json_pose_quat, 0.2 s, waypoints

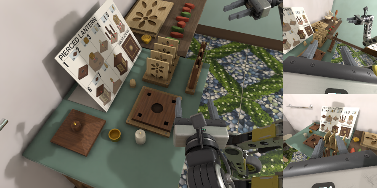R 368 -311 298, 85 46 -26, 50 -85 14, 37. L 423 137 298, 23 -95 -22, -97 -24 2, 70. Base. Camera 451 463 746, 20 -56 -80, -95 -31 -2
{"right": {"position": [0.368, -0.311, 0.298], "rotation": [0.106, -0.753, -0.248, -0.600], "gripper": 0.037}, "left": {"position": [0.423, 0.137, 0.298], "rotation": [0.392, 0.618, -0.475, 0.489], "gripper": 0.070}, "base": [0.000, 0.000, 0.000]}

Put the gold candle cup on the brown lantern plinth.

{"right": {"position": [0.404, -0.299, 0.305], "rotation": [0.093, -0.802, -0.210, -0.552], "gripper": 0.036}, "left": {"position": [0.465, 0.143, 0.262], "rotation": [0.358, 0.658, -0.466, 0.471]}}
